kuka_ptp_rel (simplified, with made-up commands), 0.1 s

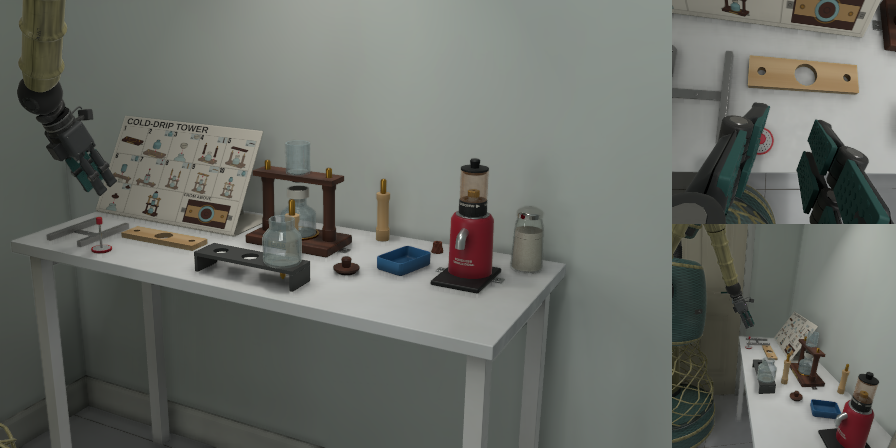R joints 148 3 52 138 79 37 113, 483 112 167, 46 17 -87, 36 -93 1, 37. Torso joints 510. Camera 122 -1739 631, 43 85 -30, 89 -45 0

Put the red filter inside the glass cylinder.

PTP_REL {A1 -1.18, A2 -0.98, A3 0.32, A4 -0.11, A5 -1.12, A6 0.56, A7 0.87}
